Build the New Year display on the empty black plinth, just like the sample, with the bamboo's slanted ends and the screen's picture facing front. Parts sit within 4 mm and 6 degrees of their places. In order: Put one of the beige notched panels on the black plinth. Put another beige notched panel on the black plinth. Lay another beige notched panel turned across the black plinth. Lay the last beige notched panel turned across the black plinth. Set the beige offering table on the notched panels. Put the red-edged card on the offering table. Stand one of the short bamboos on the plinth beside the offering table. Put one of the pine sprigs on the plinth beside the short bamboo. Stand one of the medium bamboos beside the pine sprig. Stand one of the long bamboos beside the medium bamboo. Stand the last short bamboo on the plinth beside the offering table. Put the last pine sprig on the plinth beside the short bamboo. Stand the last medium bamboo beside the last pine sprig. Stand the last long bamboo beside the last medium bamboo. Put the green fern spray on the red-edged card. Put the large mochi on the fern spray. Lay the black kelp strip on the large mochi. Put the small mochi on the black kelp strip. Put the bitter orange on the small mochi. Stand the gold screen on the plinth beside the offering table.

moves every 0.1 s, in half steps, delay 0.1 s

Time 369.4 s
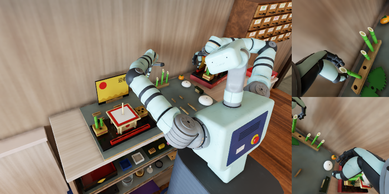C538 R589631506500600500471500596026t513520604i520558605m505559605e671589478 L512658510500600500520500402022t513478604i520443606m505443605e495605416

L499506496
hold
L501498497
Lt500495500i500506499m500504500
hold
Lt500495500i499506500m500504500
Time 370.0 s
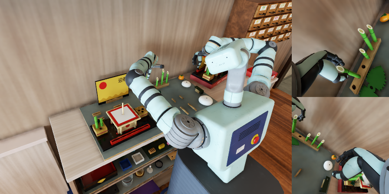C538 R589631506500600500471500596026t513520604i520558605m505559605e671589478 L512660510500600500520500402021t513477604i521444605m505444605e495606416

Lt500496500i499504500m500504500
Lt500496500i500504500m500504500
Lt500496500i500505500m500504500
Lt500501500i500505500m500500501
Lt500498499i499500500m500501500
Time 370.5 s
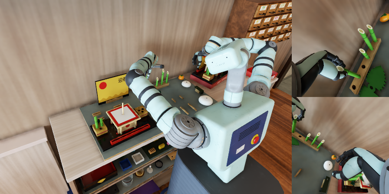C538 R589631506500600500471500596026t513520604i520558605m505559605e671589478 L512660510500600500520500402009t513472605i520451605m505450605e495606416

Lt500492498i499501499m500503499
Lt501489497i499502499m500504498
L499488496i500503498
L499476496i499505499m500505498
L501468497
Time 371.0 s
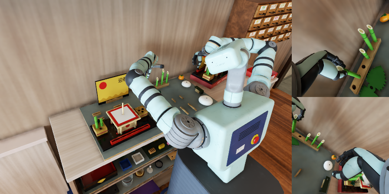C538 R589631506500600500471500596026t513520604i520558605m505559605e671589478 L511659510500600500520500402007t513470604i520451605m505449606e495606416

L501464497i499504499
L499472496
L499486496
hold
hold
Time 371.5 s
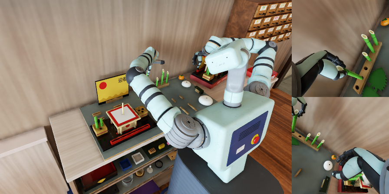C538 R589631506500600500471500596026t513520604i520558605m505559605e671589478 L512653510500600500520500402007t513470604i520452605m506450606e495603415

L497480492500494500500
L492460481500488500500
L480452460500478500500
L467452438500466500500
L453456416500448500500t501490497i499504498
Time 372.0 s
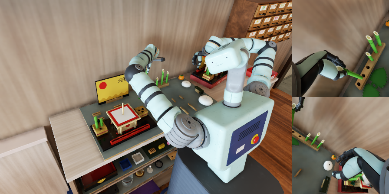C538 R589631506500600500471500596026t513520604i520558605m505559605e671589478 L509646506500600500530500404007t513470604i520452605m506450606e494597412

L446462402500434500500t501489496i499505498m499506497
L446466402498426501500t501488496m499507497
L450470408498422501500e499460462
L453474416498420501500i499505498e505468475
L455476419497422499500e510470483
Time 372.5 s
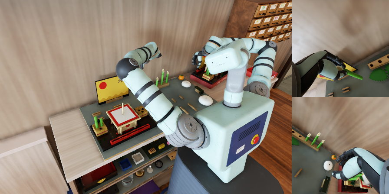C538 R589631505500600500471500596026t513520604i520558605m505559605e671589478 L495637482500600501579501439006t513469604i520452605m505450605e488583397

L457476423496422501500e514474488
L458476424497422502500
L460476426498422501500
L461476428498420501500
L461476428497422502500
